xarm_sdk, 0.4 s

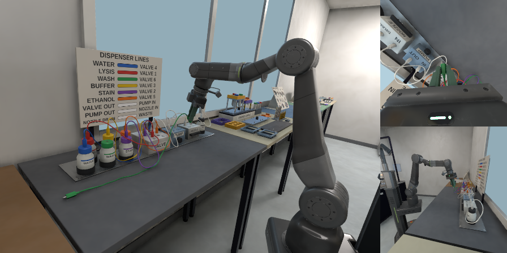R 556 -307 181, 26 -7 -96, -46 87 -19, 14. Base. Camera 370 615 410, 19 -94 -28, -97 -22 9
arm.set_servo_cartesian([556.1, -306.8, 180.8, -168.9, 10.9, -150.0])
arm.set_gripper_position(104)
base.move(0.0, 0.0, 0.0)

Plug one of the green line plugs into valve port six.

arm.set_servo_cartesian([590.4, -296.5, 175.0, -171.7, 26.3, -158.0])
arm.set_gripper_position(0)
base.move(0.0, -0.1, 0.0)
